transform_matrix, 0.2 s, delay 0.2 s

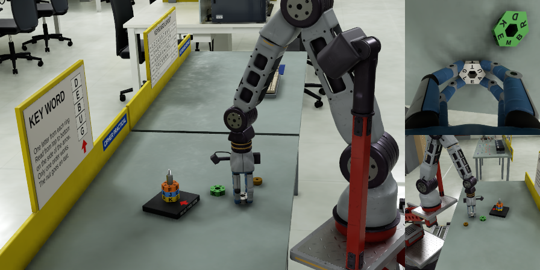R 650 70 18, 0 0 -100, 67 -74 0, 27, tips 19 -22 146, 18 22 146, -18 20 146, -18 -21 146. Base. Camera -368 1360 883, 62 -69 -38, -75 -66 -5
matrix: 0.743 0.669 -0.004 0.650 0.669 -0.743 -0.003 0.070 -0.004 -0.001 -1.000 0.018; gripper: 0.027; thumb: 0.019 -0.022 0.146; index: 0.018 0.022 0.146; middle: -0.018 0.020 0.146; ring: -0.018 -0.021 0.146
base: 0.000 0.000 0.000

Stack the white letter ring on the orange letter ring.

matrix: 0.780 0.626 -0.005 0.663 0.626 -0.780 -0.003 0.084 -0.005 -0.001 -1.000 0.063; gripper: 0.012; thumb: 0.019 -0.013 0.143; index: 0.018 0.008 0.142; middle: -0.018 0.007 0.142; ring: -0.018 -0.008 0.142
